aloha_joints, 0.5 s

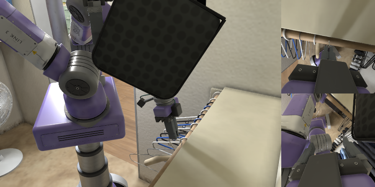R joints 11 -49 15 123 -9 105 -3, 93 -230 1335, 0 0 -100, 0 -100 0, 94. L joints -86 70 -40 106 -119 -27 143, 311 -229 972, 19 -20 -96, -71 -71 0, 5. Torso joints 329. Camera 86 -827 1458, 17 88 -45, 98 -21 -4
[-1.499, 1.219, -0.699, 1.847, -2.080, -0.477, 2.494, 0.05, 0.188, -0.853, 0.255, 2.140, -0.164, 1.828, -0.060, 1.00, 0.329]

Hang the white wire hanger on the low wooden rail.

[-1.482, 1.240, -0.691, 1.816, -2.085, -0.478, 2.502, 0.00, 0.188, -0.853, 0.256, 2.141, -0.164, 1.828, -0.059, 1.00, 0.329]
